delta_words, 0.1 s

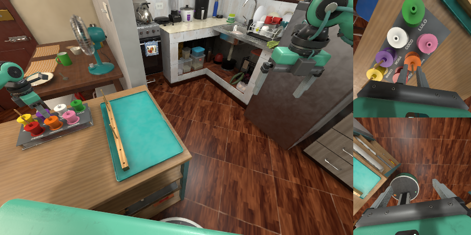R 306 253 351, 0 100 0, 99 0 -13, 110. L -608 453 456, 0 100 -1, 82 -1 -57, 24. Base. Camera 578, 0 72 69, 100 0 0

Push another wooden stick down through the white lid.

R right 0 tipaway 0 L up 12 B500500500
